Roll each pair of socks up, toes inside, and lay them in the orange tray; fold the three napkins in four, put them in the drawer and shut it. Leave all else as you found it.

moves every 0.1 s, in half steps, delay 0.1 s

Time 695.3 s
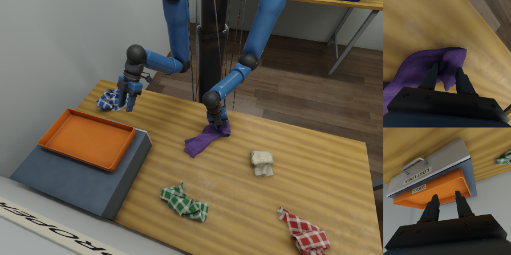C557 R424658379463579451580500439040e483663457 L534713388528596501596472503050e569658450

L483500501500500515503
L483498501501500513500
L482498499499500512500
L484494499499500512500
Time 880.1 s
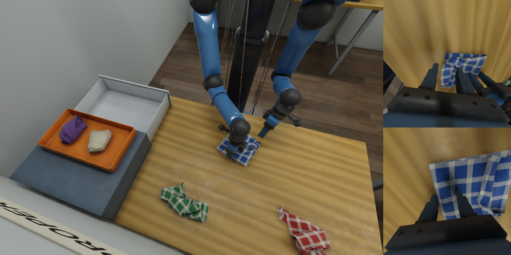C557 R545717351500600500560500580045e524671427 L583702369476596485438473427043e617681447

R500516500
R500512500
R499510502500500500494
R501508502
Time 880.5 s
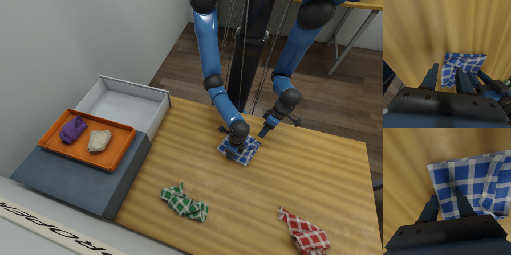C557 R545719350500600500560500580045e524671427 L583702369476596485438473427043e617681447

R503508505500500500494
R503506505
R502506507500500500494
R504506507
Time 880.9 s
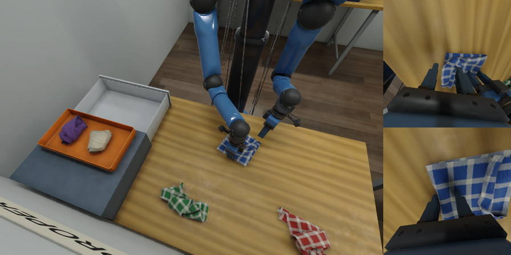C557 R545719351501600500560500580035e524671427 L583702369476596485438473427043e617681447

R502506507500500500494
R502506507
R503506505499500502494
R505506506
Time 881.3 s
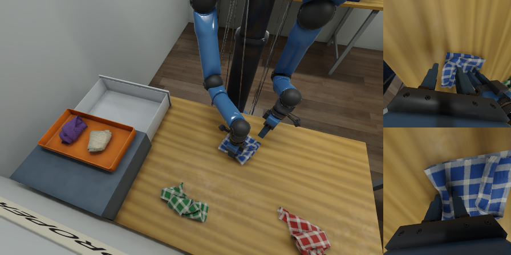C557 R546719352501600500560499580023e524672428 L583702369476596485438473427043e617681447

R503506505500500500494
R502506507
R503506505500500500494
R504506507
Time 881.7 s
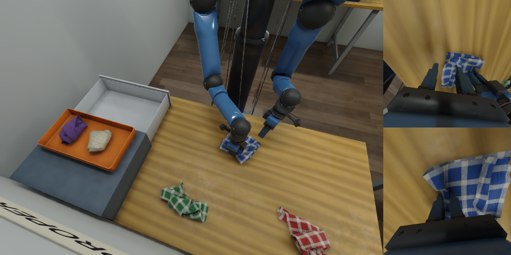C557 R547719353501600500560500580013e524672429 L583702369476596485438473427043e617681447

R504506507500500500496
R504506507
R504506507502500501497
hold
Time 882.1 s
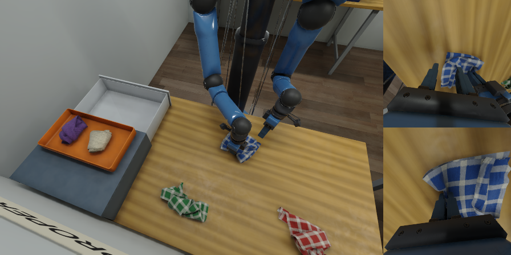C557 R547719354500600500560500580004e524672430 L582702369476596485438473427043e617681446

R501506502500500500497
hold
R501508502
R501508502502500501504
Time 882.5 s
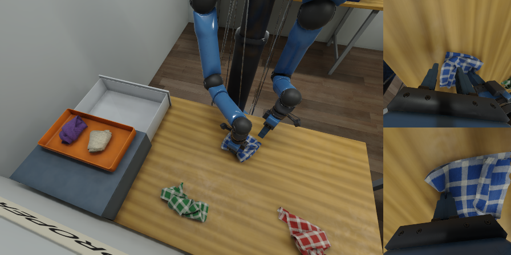C557 R547719354500600499560500580003e524672430 L583702369476596485438473427043e617681447

R501506502
hold
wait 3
L500498500
R501496502e499492504 L500490500e500490500
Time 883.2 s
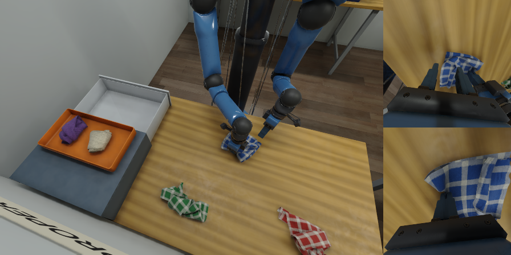C557 R548719354500600500560500580003e524672430 L582702369476596485438473427043e617681447

R501482502e499476504 L500476500e500474500
R500464500e499462502 L500462500e500462500
R499450502e500458500 L500450500e499458498
R499446502e500458500 L500448500e499458496
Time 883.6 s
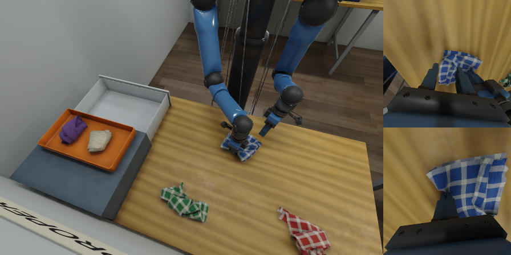C557 R548715354500600500560500580003e524668430 L583697369476596485438473427043e617676446

R500452500e500458500 L500452500e499458498
R500456500e500458500 L500456500e500458500
R500460500e500458500 L500460500e501458502
R500460500e500458500 L500460500e501458502
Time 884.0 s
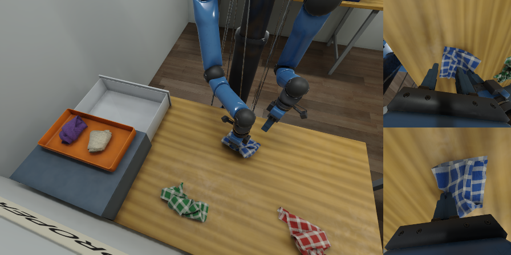C557 R548704354500600500560500580003e524658430 L583686369476596485438473427043e617667446

R500460500e500458500 L500460500e501458502
R500466500e499460502 L500466500e503458505
R500480500e499470502 L500482500e502468509
hold
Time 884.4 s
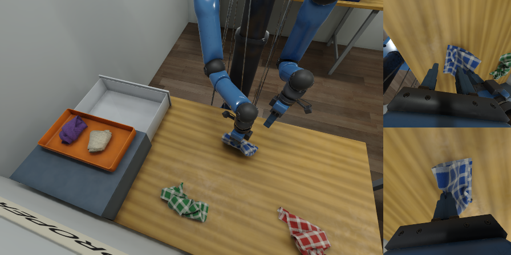C557 R548696354500600500560500580003e524649430 L582678369476596485438473427043e617658446

R500500500
hold
hold
hold
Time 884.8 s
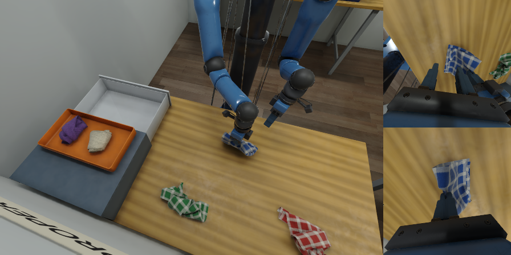C557 R548695354500600500560500580003e524647430 L583677369476596485438473427043e617656446

R500494500
R498490499
R496482499
R496474501
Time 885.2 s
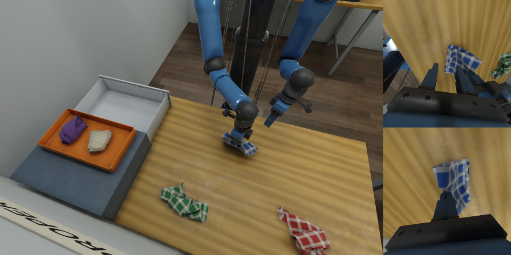C557 R547694354500600500560500580003e524647430 L583677369476596485438473427043e617656446

R494462500498500499500
R490454499494500498500
R484448499484498498500
R478444504476498497500
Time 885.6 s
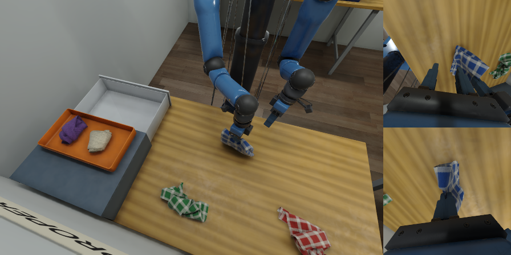C557 R546685354501600496560502580003e524647430 L583677369476596485438473427043e617656446

R469442506473498499500
R461442505475496501500
R455442506474496503500
R452442509476496505500
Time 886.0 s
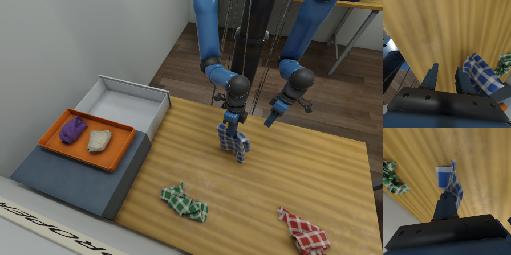C557 R538672355502597477557518580003e520651437 L582677369476596485438473427043e617656446

R447442512477496508500
R444446513478496510500
R439452516482496512500
R437454517484496512500
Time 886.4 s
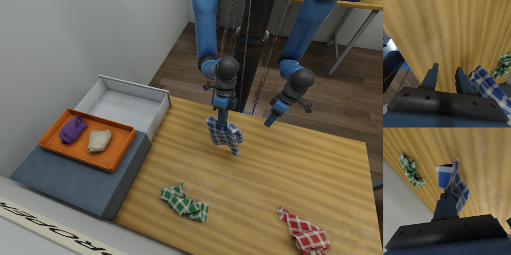C557 R526660358498592460553535577003e517654444 L583677369476596485438473427043e617656446

R434460521486496513500
R431466522488498513500
R431470524490498512500
R428470525492498512500
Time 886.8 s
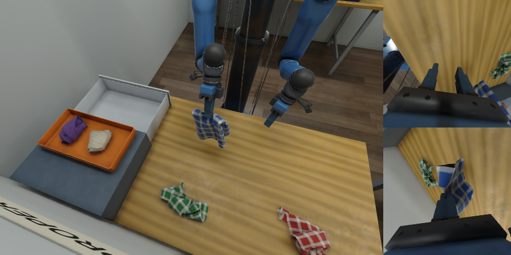C557 R511652362491587451548547574003e514655449 L583677369476596485438473427043e617656446

R428470525492498512500
R430472526492498512500
R435474523493498510500
R440476520495500509500
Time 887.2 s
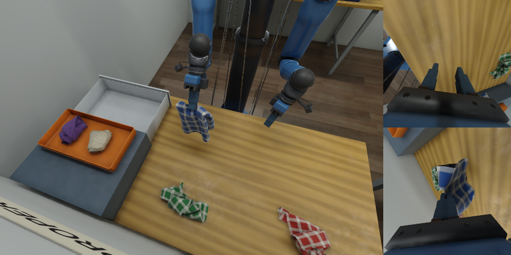C557 R496646368485583446542555572003e511656453 L582677369476596485438473427043e617656446

R449478517496500507500
R461484514496498505500
R474490509497498503500
R486494506
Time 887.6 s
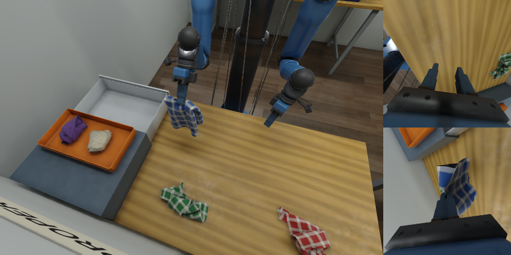C557 R486642371482580443538559571003e508656454 L582677369476596485438473427043e617656446

R495496503499500502500
R500498500
hold
hold
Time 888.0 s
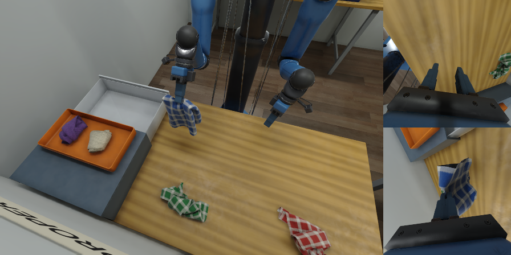C557 R485641372481580443538560571003e508656454 L583677369476596485438473427043e617656446

hold
hold
hold
hold
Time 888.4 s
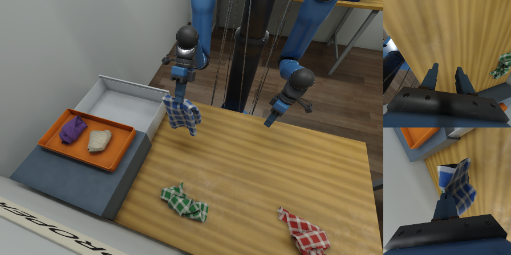C557 R485641372481580443538560571003e508656454 L582677369476596485438473427043e617656446

hold
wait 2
R495498503498502499500
R488498507498506499500
R476498512501512504500
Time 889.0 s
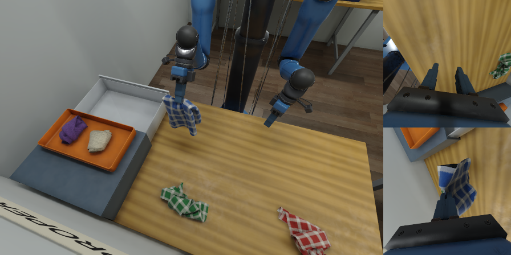C557 R484641372481579442538560570003e508656455 L583677369476596485438473427043e617656446

R466498515502518509500
R457496519501524511500
R447494524501528511500
R442494527502528509500
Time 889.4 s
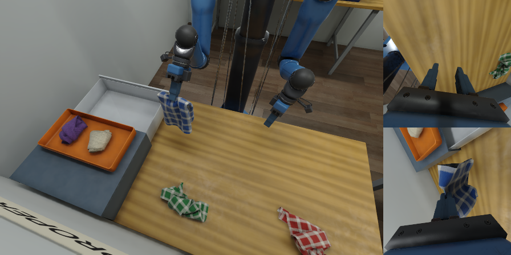C557 R477640375470578446544562565003e508656455 L582677369476596485438473427043e617656446

R440494527501526504500
R440494527498522499500
R440496527497518497500
R445496526491510489500
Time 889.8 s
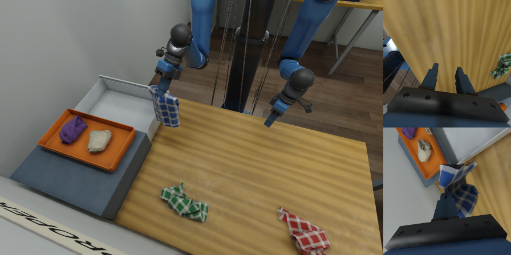C557 R464639381458577453554563556003e507656455 L583677369476596485438473427043e617656446

R452498524485504481500
R454500524485504479500
R452502524490510483500
R451506525496518486500
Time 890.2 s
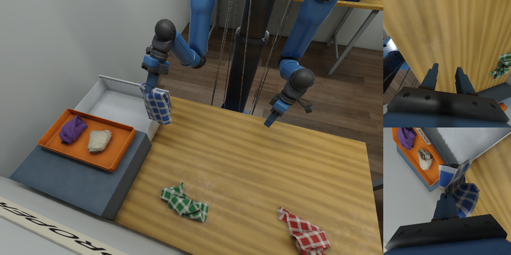C557 R453639386464578448564561547003e503656457 L583677369476596485438473427043e617656446

R451512525498524491500
R451516525500526492500
R453516526502528492500
R453516526502530492500
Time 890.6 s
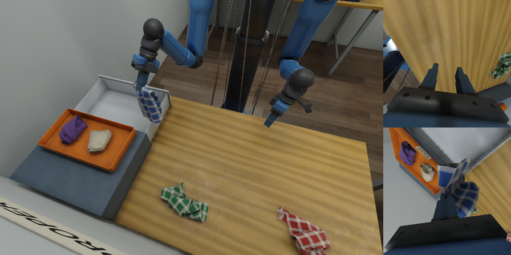C557 R442641392463580452576555534003e499656457 L582677369476596485438473427043e617656446

R453516526500530492500
R453516526500530492500
R455518527501528490500
R457522525501528490500
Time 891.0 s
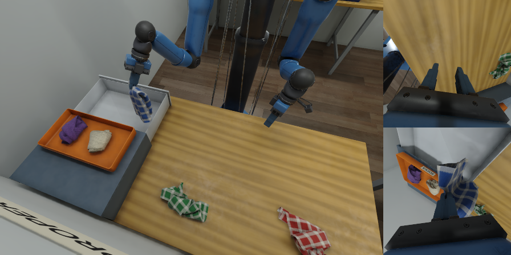C557 R431645397459583462585550516003e496655456 L582677369476596485438473427043e617656446

R458524523501528490500
R460528522503528488500
R462532522502528486500
R463536521502526484500
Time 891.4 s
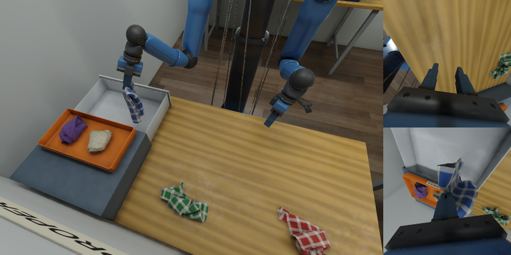C557 R422651402459587472591542498003e493654455 L583677369476596485438473427043e617656446

R465538519502526484500
R466540517502526484500
R466538517502524484500
R468536518504522485500
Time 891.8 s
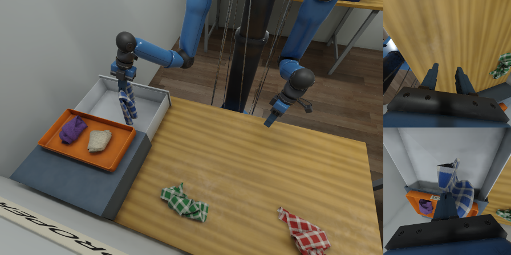C557 R414659407466592481593531480003e488653454 L582677369476596485438473427043e617656446

R468534516508520488500
R469532514511516491500
R469528512513512491500
R469524512514506494500
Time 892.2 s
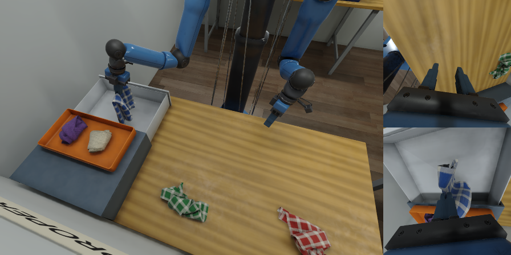C557 R407667410473596491592523468003e482651452 L582677369476596485438473427043e617656446

R469520512516504494500
R469518512514502494500
R469516512512502495500
R468514511507502496500
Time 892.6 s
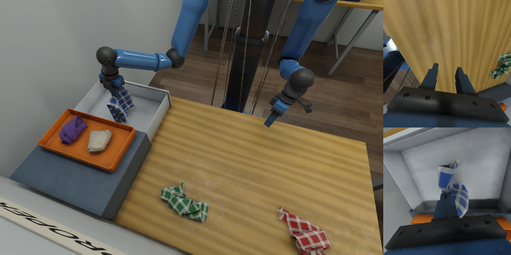C557 R400672413478598503592522467003e476647448 L582677369476596485438473427043e617656446

R468512511505500497500
R469510512502500499500
R469510512
R472514511
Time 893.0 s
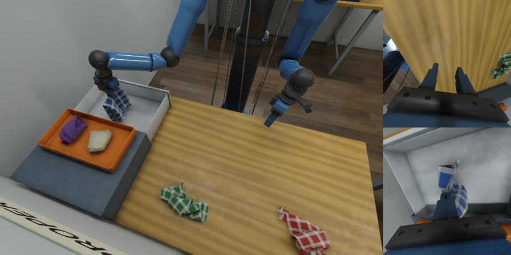C557 R393675415480598507592521467003e471644447 L582677369476596485438473427043e617656446

R475516507
R482518505
R488520505
R493520504
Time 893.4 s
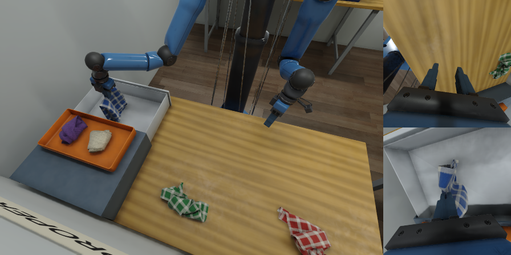C557 R387679417480598507592521467003e468643447 L582677369476596485438473427043e617656446

R493516502
R497510503
R498506501
hold
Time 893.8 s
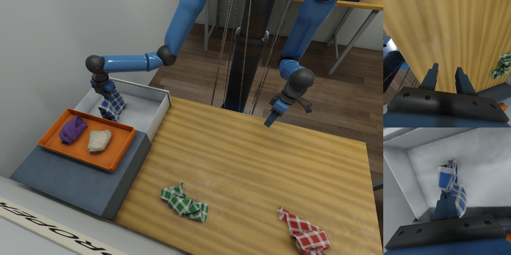C557 R386683418480598507592521467003e468643448 L582677369476596485438473427043e617656446

hold
hold
hold
hold
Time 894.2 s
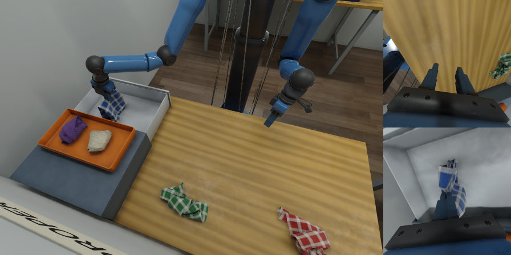C557 R386683418480598507592521467003e468643448 L582677369476596485438473427043e617656446

R502500501
hold
hold
hold
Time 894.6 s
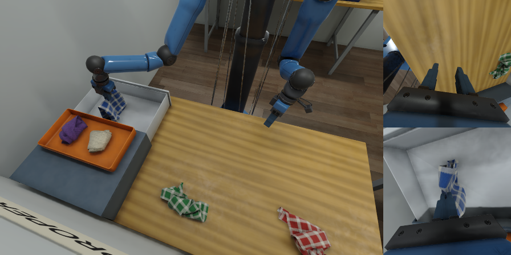C557 R386683418480598507592521467003e468643448 L582677369476596485438473427043e617656446

hold
R498500501
R495502503
R491506504
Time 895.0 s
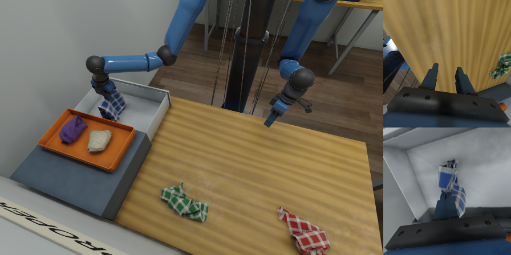C557 R386683418480598507592521467003e468643448 L582677369476596485438473427043e617656446

R484512504
R479514507
R477516508
R474520509
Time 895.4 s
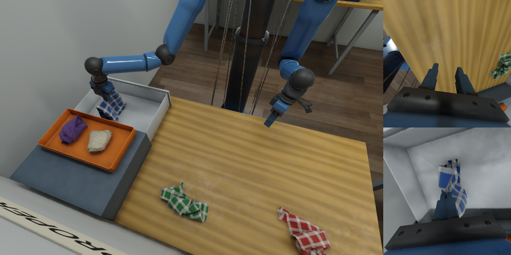C557 R383686419480598507592521467003e466642448 L583677369476596485438473427043e617656446

R474524509
R474526509
R474528509500498500500
R474528509
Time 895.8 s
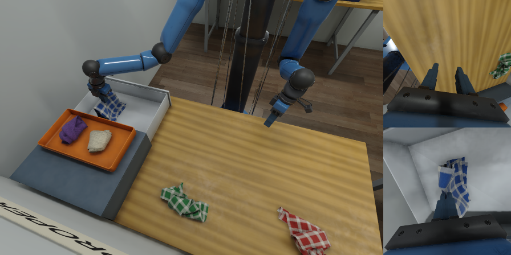C557 R377691421481598507592521467003e462639448 L582677369476596485438473427043e617656446

R474528509
R476530510
R477530508
R479530507
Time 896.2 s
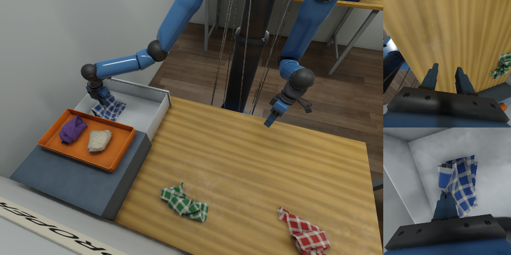C557 R371698423481598507593521468003e457636448 L582677369476596485438473427043e617656446

R479528507
R483528508
R486524506
R488522505
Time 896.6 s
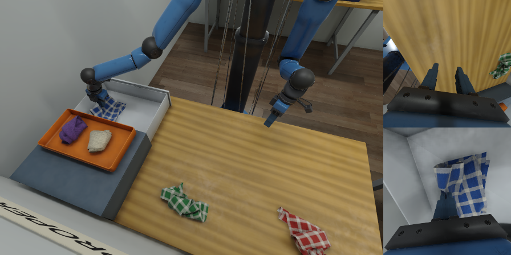C557 R367705424481598507593521468003e452631447 L582677369476596485438473427043e617656446

R491518504
R493512502
R498506501
R498502499
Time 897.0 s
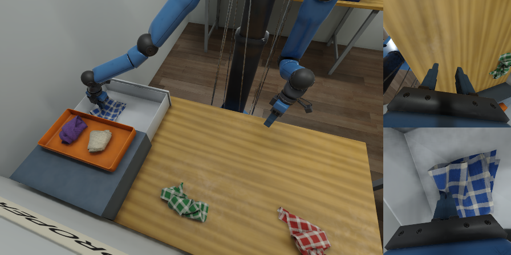C557 R365709425481598507593521468003e448627447 L582677369476596485438473427043e617656446

R500500500
hold
hold
hold
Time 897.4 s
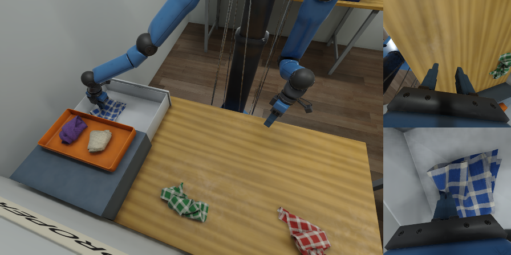C557 R365709425480598507592521468003e448627447 L582677369476596485438473427043e617656446

R498500501
R496502501499500502500
R493504502501502504500
R493506504
R491506504501500504500
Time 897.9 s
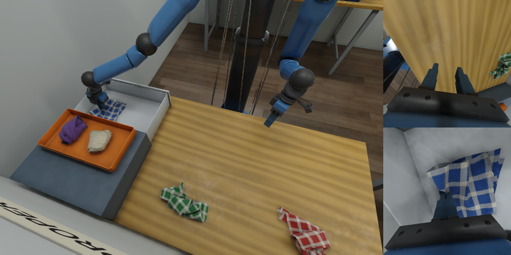C557 R364710425479598507592522468003e447626446 L582677369476596485438473427043e617656446

R491508504503500505510
R493506504501500504505
R493500502501500502512
hold
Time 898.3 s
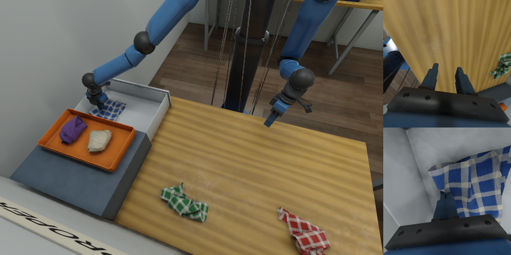C557 R362711426476597508591525468003e446624446 L582677369476596485438473427043e617656446

R496498499499500502509
R498498501
R498496501500500500512
hold
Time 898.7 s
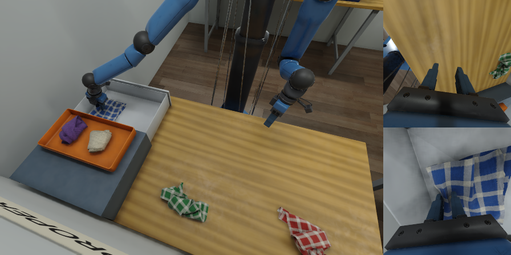C557 R361711426475596509591526468022e445624446 L582677369476596485438473427043e617656446

R498496501500500500506
R498494501
R500488500
R504480499
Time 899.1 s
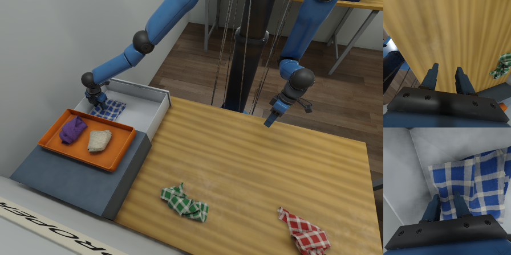C557 R361710426475597509591526468035e445623446 L582677369476596485438473427043e617656446

R509470498
R512462495
R516458494
R526452491
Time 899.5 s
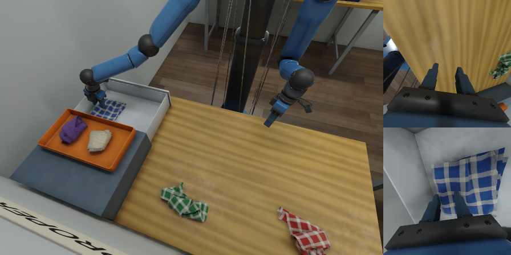C557 R362704426475597509591526468035e450629447 L582677369476596485438473427043e617656446

R531448486
R536446483
R538444484
R538444484
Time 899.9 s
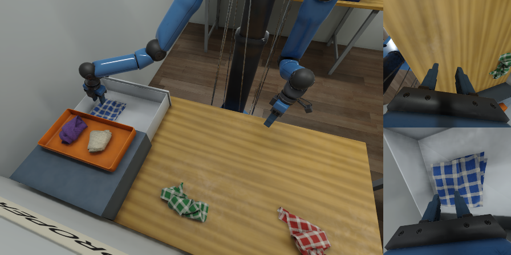C557 R368693423475596508591526468035e457636448 L582677369476596485438473427043e617656446

R536448483
R526462489
R517476492
R507490496
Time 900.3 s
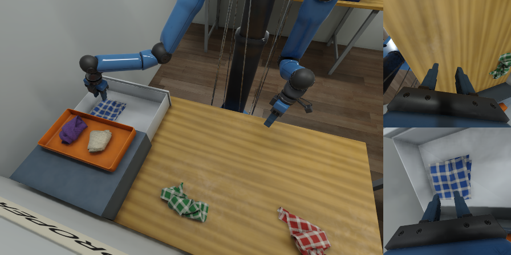C557 R376682420475596509591526468035e462639447 L583677369476596485438473427043e617656446

R502498499
hold
hold
R507498498498500499500
R517494492
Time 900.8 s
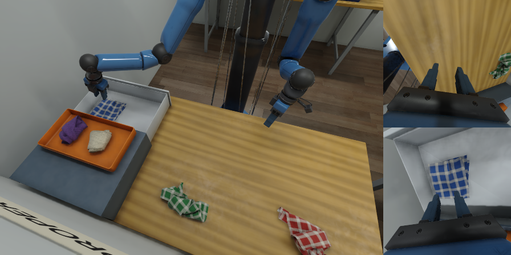C557 R377681419475597509591526468035e463640447 L582677369476596485438473427043e617656446

R532492484496500499500
R546488476492500498503
R562484466490500499500
R574480461490500499500
